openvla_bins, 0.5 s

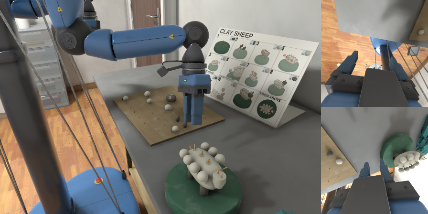R 90 34 657, 0 99 13, 37 12 -92, 31. L -317 -276 1088, -3 89 45, 39 42 -82, 94. Base. Camera 454, -4 -88 -47

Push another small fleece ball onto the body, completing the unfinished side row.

100 112 174 162 72 101 85 128 128 128 128 128 128 255 128 128 128
